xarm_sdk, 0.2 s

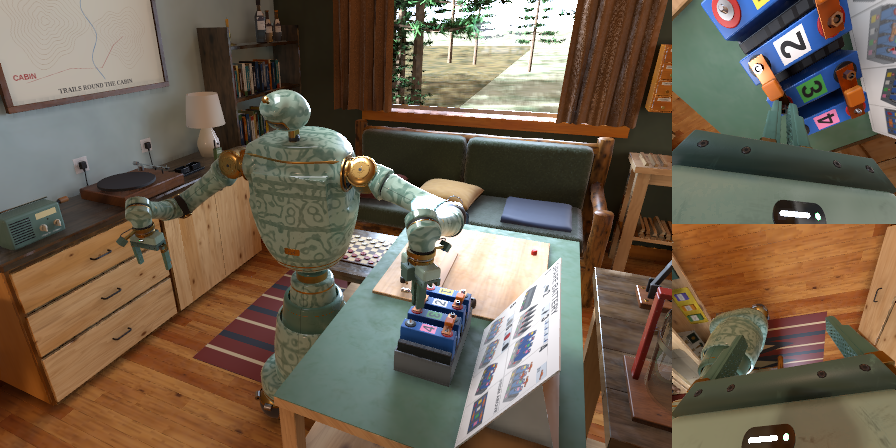R 376 -430 48, -9 -1 -100, 0 -100 1, 110. L 453 504 149, 0 0 -100, 73 68 0, 9. Base. Camera 1414 668 802, -85 -34 -41, -36 93 -2
right.set_servo_cartesian([376.1, -429.7, 48.4, 179.7, 5.3, 0.1])
right.set_gripper_position(850)
left.set_servo_cartesian([452.8, 503.6, 149.0, 179.8, -0.1, 132.7])
left.set_gripper_position(70)
base.move(0.0, 0.0, 0.0)

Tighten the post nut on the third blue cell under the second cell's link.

right.set_servo_cartesian([376.0, -430.1, 48.4, 179.7, 5.4, 0.0])
left.set_servo_cartesian([452.6, 502.5, 148.6, 179.9, -0.2, 105.1])
left.set_gripper_position(3)
base.move(0.0, -0.1, 0.0)
